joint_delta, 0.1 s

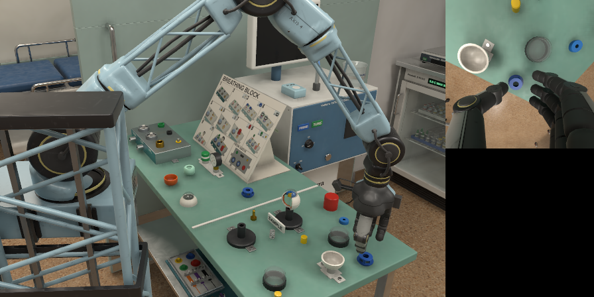R joints 81 48 -7 96 13 35 -63, 119 -707 73, 4 -2 -100, 83 -56 5, 45, tips 0 -36 176, 30 33 178, 0 33 178, -30 33 178. Torso joints 618. Base. Camera -779 -287 790, 89 -4 -45, -5 -100 0

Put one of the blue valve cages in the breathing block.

R507509501491500497494499t500500500i500500500m500500500r500499499 B500500500
